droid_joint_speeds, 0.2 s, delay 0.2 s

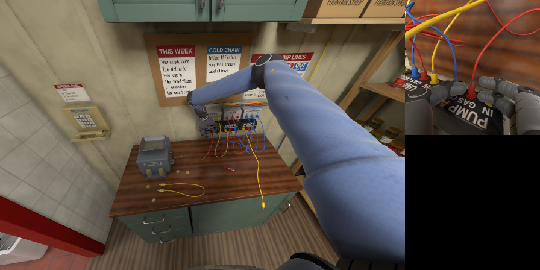R joints 100 12 -130 72 -71 3 57, 947 -196 1042, 14 -37 -92, -2 93 -37, 21, tips 0 -23 158, 15 21 160, -15 21 160. Torso joints 909. Base. Camera 145 -15 1733, 75 -10 -66, -13 -99 0

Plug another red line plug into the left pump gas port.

[0.26, 0.30, -0.06, 0.75, 0.31, -0.27, -0.40, 0.86, 0.000, 0.000, 0.000, 0.000, 0.000, 0.000, 0.000, 0.000, 0.000, 0.001, 0.000, 0.000, 0.00]
